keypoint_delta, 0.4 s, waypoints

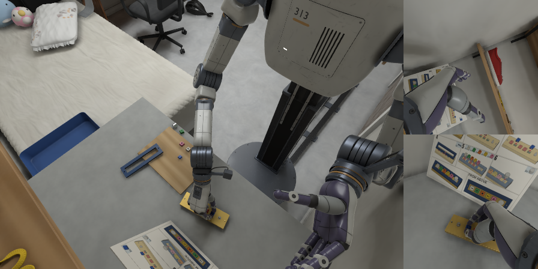R 10 830 186, 36 91 -21, -50 0 -87, 2, tips 16 34 124, 16 57 125, 6 45 63, -10 43 56, -22 42 50. L 127 385 55, -97 -14 -18, -14 -26 95, 96, tips 15 12 123, 21 -106 124, 4 -106 125, -13 -107 122, -28 -104 102. Base. Camera 1642, -3 85 53, 100 3 0

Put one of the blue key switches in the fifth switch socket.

R500500500502500504497500495t500496500i500504500m500500501r500500500l501500500 L500500500 B500500500
